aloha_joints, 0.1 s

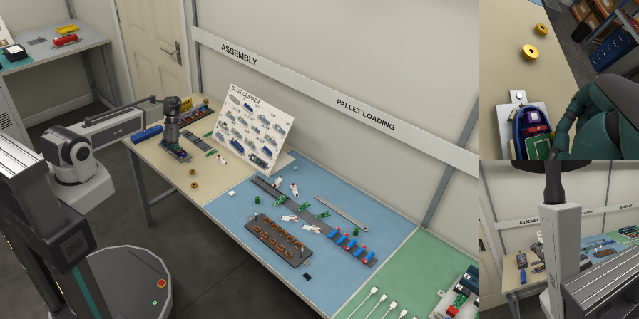R joints -3 78 103 -19 -109 148, 536 -42 858, 1 0 -100, -83 -56 -1, 0, tips 17 42 101, 21 51 100, 7 34 82, -8 30 74, -17 31 66. Torso joints 682. Base. Camera -482 -1186 2065, 61 46 -65, 59 -81 -1
[-0.056, 1.359, 0.103, -0.330, -1.907, 2.588, 0.00, 0.017, 0.042, 0.101, 0.021, 0.051, 0.100, 0.007, 0.034, 0.082, -0.008, 0.030, 0.074, -0.017, 0.031, 0.066, 0.682, 0.000, 0.000, 0.000]

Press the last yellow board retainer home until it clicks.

[-0.055, 1.357, 0.103, -0.329, -1.906, 2.588, 0.00, 0.020, 0.055, 0.094, 0.023, 0.040, 0.092, 0.007, 0.032, 0.078, -0.008, 0.029, 0.071, -0.016, 0.030, 0.062, 0.682, 0.000, 0.000, 0.000]
